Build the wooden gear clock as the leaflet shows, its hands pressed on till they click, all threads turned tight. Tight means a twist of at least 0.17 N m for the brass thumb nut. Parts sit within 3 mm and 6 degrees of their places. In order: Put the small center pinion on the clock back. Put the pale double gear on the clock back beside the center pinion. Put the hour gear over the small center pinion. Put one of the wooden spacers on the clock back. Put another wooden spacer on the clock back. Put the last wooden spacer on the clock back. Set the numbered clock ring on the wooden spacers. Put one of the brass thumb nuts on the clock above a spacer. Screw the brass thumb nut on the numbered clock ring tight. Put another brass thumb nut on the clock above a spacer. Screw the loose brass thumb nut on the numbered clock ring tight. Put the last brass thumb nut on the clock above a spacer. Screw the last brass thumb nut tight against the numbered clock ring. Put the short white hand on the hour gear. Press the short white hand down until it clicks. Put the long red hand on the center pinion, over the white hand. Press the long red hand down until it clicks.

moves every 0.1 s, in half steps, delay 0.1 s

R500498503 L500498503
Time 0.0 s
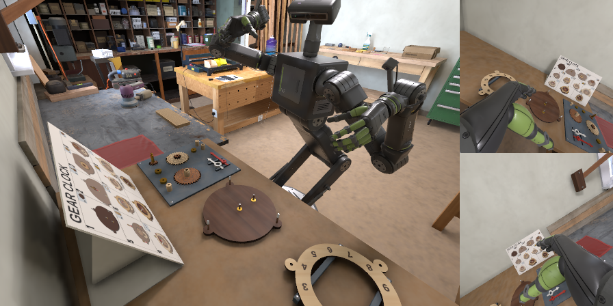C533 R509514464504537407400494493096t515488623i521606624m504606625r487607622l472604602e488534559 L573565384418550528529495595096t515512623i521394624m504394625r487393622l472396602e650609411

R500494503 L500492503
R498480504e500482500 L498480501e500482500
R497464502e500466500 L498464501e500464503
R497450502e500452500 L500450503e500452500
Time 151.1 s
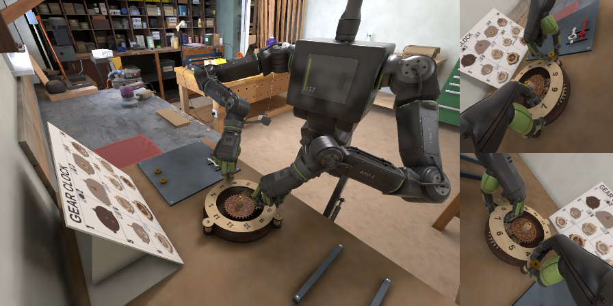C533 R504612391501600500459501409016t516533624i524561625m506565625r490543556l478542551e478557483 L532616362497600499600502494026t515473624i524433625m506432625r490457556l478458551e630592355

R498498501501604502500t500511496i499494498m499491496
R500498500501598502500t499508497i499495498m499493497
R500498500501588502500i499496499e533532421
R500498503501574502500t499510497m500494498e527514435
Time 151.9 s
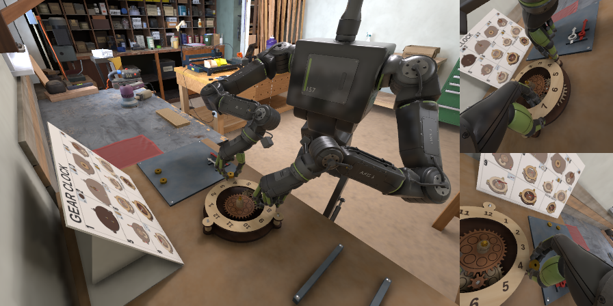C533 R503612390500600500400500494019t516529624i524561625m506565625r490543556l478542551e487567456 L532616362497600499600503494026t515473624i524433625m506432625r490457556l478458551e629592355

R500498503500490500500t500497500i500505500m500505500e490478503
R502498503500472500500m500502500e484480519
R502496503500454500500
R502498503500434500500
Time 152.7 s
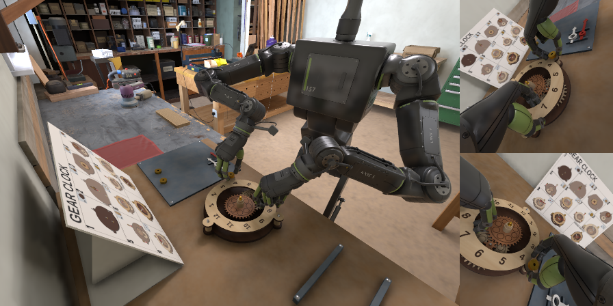C533 R503613391500600501439500421029t516525624i524569625m506569625r490541561l478540555e479557476 L533616362497600499600502494026t515473624i524433625m506432625r490457556l478458551e630592355

R501496502499398498500r500501503l500500502
R501496502499410498500t499499500r500500502
R500496500499420498500r500500502l501500502
R500496500499426498500
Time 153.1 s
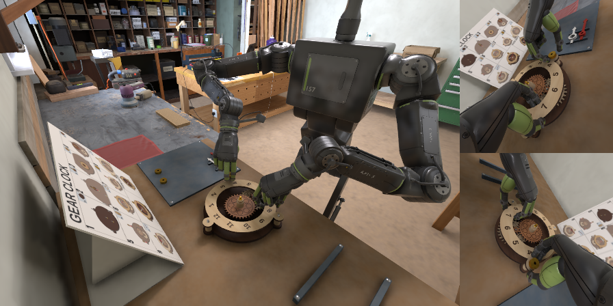C533 R503613392500600501495501400030t515524624i524569625m506569625r490541564l478540557e477551485 L533616362498600499600502494026t515473624i524433625m506432625r490457556l478458551e630592355

R500496500497428500500r500499501l500500502
R500498500497430500500
R500498500500430500500l500500501
R502496499500424500500e505526464
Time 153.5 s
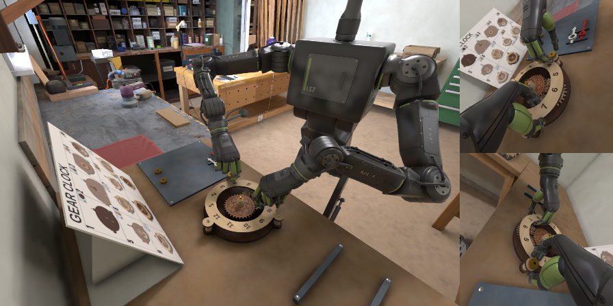C533 R502613391500600501551501414030t515524624i524569625m506569625r490540566l478540559e476548483 L532616362498600499600502494026t515473624i524433625m506432625r490457556l478458551e630592356

R503496500499416498500t500502500i500499500m500498500
R503498500499414498500t501505499i499498500m500499500
R502496499497414500500t500502500i500498500m500499500
R503498500498424501500t500504500i500496500m500496500
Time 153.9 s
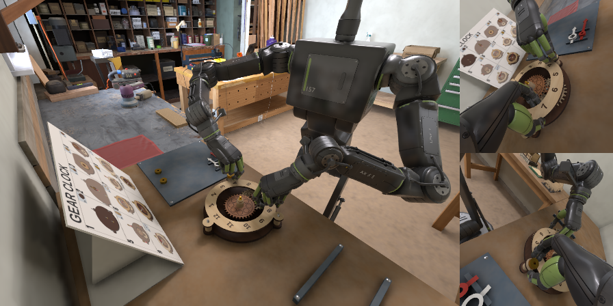C533 R502612391500600500592500460026t515527624i523568625m506568625r490540566l478539559e478553471 L532616362498600499600502494026t515473624i524433625m506432625r490457556l478458551e630592355

R503498500500438500500i500496500
R501498502500462500500t500504500i500495500m500496500
R501498502501482502500t500503500i500498500m500501500
Rt500501500m501500500
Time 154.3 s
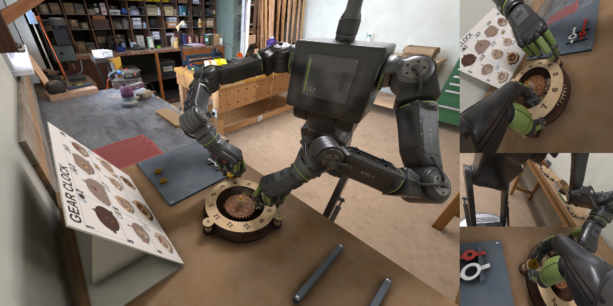C533 R503612391500600500600500490020t515530624i524565626m506565625r490540566l478539559e481554463 L532616362497600499600503494026t515473624i524433625m506432625r490457556l478458551e630592355

R500498503500502500500t500507498i499496499m500496499r500501499l501500499
Rt501513496i499493498m500492497r500500497l501500497
R501498502t501515495i499491497m500491496
Rt502515495i499490497m500490496r500500497l501500497
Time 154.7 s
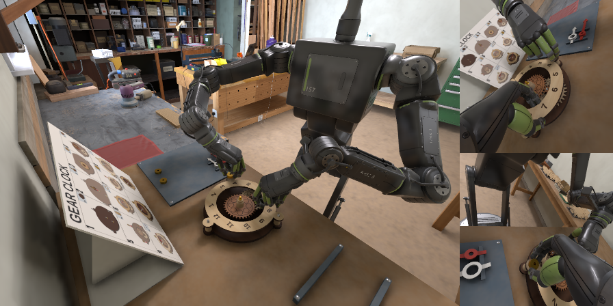C533 R502612391501600500599499489017t515532624i524563625m506564625r490540563l479539556e480554463 L532616362497600499600502494026t515473624i524433625m506432625r490457556l478458551e630592355

Rr500500497
R501498502500502503500m499491497r500500497l500500498
R501498502500518503500r500500497l500500498
R502498503500538500500
R502498503500562500500r500501497l500501498
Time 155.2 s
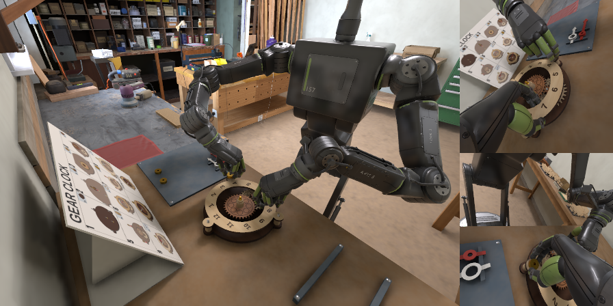C533 R502612391499600500598501480016t515532624i524563625m506564625r490540559l479540554e480554467 L532616362497600499600503494026t515473624i524433625m506432625r490457556l478458551e630592355

R502498503500578500500e486492565
R502498503500586500500
R502498503500586500500i498492498r499501499l500501499
R504498502500584500500
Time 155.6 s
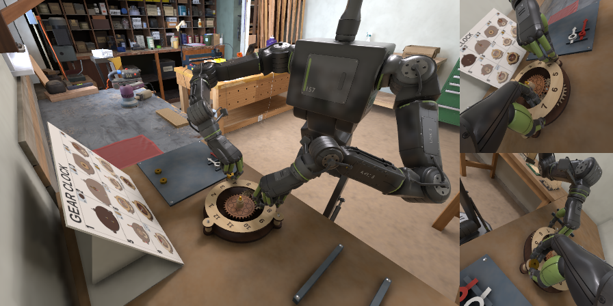C533 R503612391500600501572501431016t515532624i524563625m506564625r490541557l479541552e477552481 L532616362497600499600502494026t515473624i524433625m506432625r490457556l478458551e630592355

R504498502500580500500
R503500500500574500500r500502499
R503500500500574500500
R503498500501576502500
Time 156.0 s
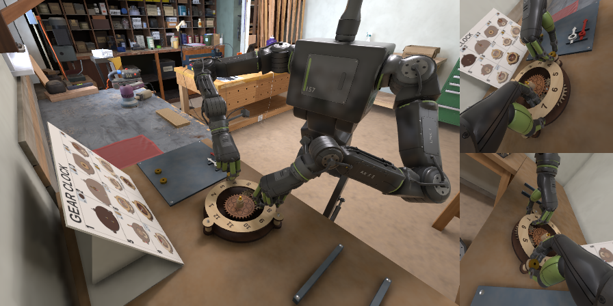C533 R503612391500600500524500403016t515532624i524563626m506564625r490542556l478541551e477551486 L532616362498600499600502494026t515473624i524433625m506432625r490457556l478458551e630592355

R503498500501578502500
R502500499498586501500
R502500499498596501500
R502498499500604500500
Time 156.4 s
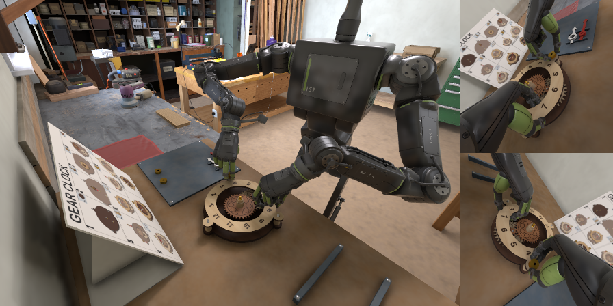C533 R503613391500600500464500407016t515532624i524563626m506564625r490543556l478541551e478558481 L532616362498600499600502494026t515473624i524433625m506432625r490457556l478458551e630592355

R500498497501606502500
R500498497501600502500
R502498499501592502500
R500498500501578502500e530520430
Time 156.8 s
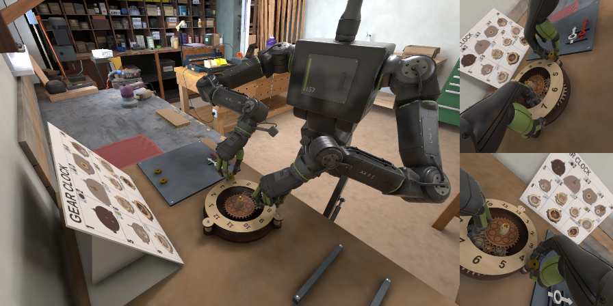C533 R503612391500600499410500456017t515531624i524562625m506563625r490543556l478541551e485567464 L532616362497600499600502494026t515473624i524433625m506432625r490457556l478458551e629592355

R501498502503560500500t502513496i499493498m500494498e518496444
R501498502502540499500t501506499i499497499m500497499e509486461
R501498502500520500500t500499500i500501500m500501500
R501498502500504500500t500497500i500503500m500503500e497486492
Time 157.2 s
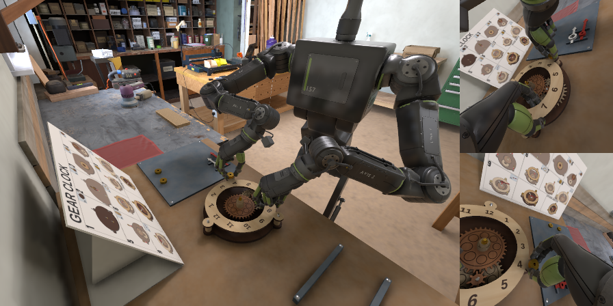C533 R503612390500600500400500493018t515530624i524563625m506564625r490543556l478541551e487566456 L532616362497600499600503494026t515473624i524433625m506432625r490457556l478458551e630592355

R501500502500494500500t500496500i500505500m500505500e492480499
R501498502500478500500t500495500i500507500m500505500r500499504l500499502e487478512
R502498503500460500500i500504500l501498505
R502498503500438500500m501501500r500497504l500499504
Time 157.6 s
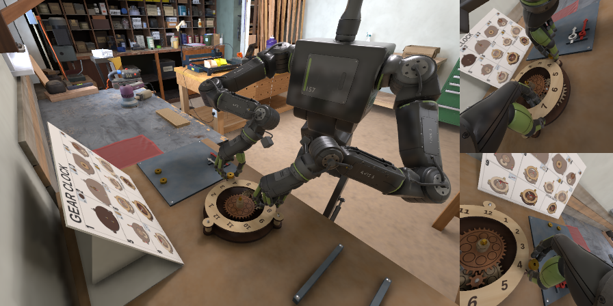C533 R503613390500600500401500483029t515525624i524569626m506569625r490542558l478541553e484562459 L532616362497600499600503494026t515473624i524433625m506432625r490457556l478458551e630592356

R502498503500422500500r500499505
R500498503500408500500r500499505l500500502 Lt502485496i499508498m499509496
R501498504499400498500r500500504
R502496503499398498500l500500502
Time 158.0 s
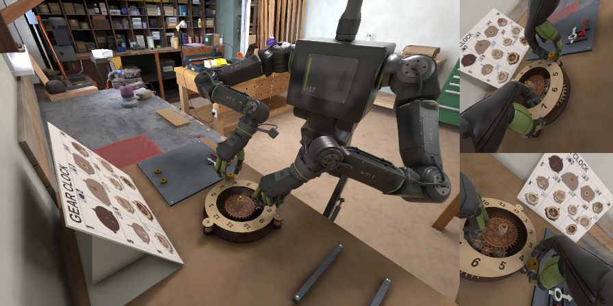C533 R503613391500600501428500431030t515524624i524570626m507570625r490540564l478540557e479557475 L532616362497600499600503494026t515473624i523433625m506432625r490457556l478458551e630592356

R502496503499398498500r500500501
R501498502499406498500l501500501e489460546
R500498500497416500500l501500501
R500496500499424498500
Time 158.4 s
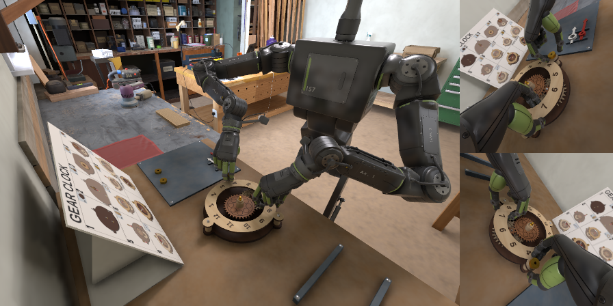C533 R503613392500600501484501401030t515524624i524570626m507570625r490540566l478540558e477551484 L532616362498600499600502494026t515473624i523433625m506432625r490457556l478458551e630592355

R500496500499428498500l500499501
R497496500497432500500
R500498500498432501500
R502496499500426500500e505524469
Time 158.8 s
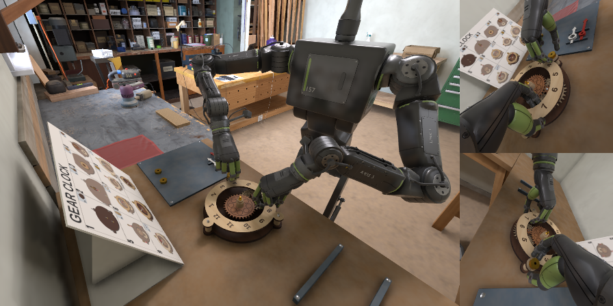C533 R502613391500600500542500409030t515524624i524570626m507570625r490540566l478539559e476546483 L532616362498600499600502494026t515473624i523433625m506432625r490457556l478458551e630592355

R504496499499418498500e510546460
R503498500499412498500t501502500i500498500m500499500
R501498502500412500500t501508499i499495499m500497499r500500498l501500499
R503496500498420501500t500504500i500495500m500496500r500500501l501500500
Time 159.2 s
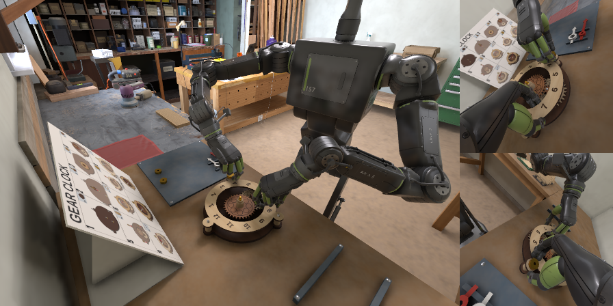C533 R502613391500600500586500449028t515525624i524569625m507569625r490540566l478539559e478553472 L532616362498600499600502494026t515474624i523433625m506432625r490457556l478458551e630592355

R503496500498434501500t500503500i500495500m500496500r500500501
R501498502500454500500t500502501m500496501l500500501
R500498500500476500500i500495500m500501500
Rt500501500i500498500m500499500
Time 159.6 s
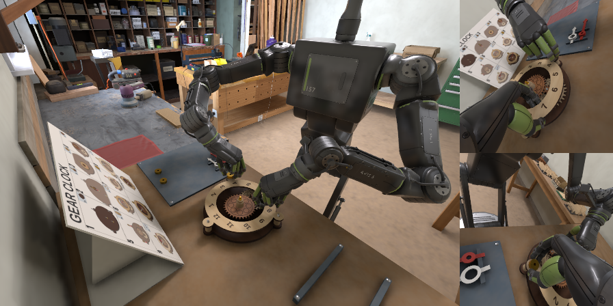C533 R503612391501600500599499489020t515529625i524564626m506565626r490540566l479539560e481554463 L532616362497600499600502494026t515473624i523433625m506432625r490457556l478458551e630592356

Rt500507497i499496498m500496498r500500498l500500498
R501500502501504502500t501513495i498493497m499492497r500500497l501500497
Rt500509497i499494498m499494498r500500497
Rt500509498i499494499m500494498r500500497l501501497
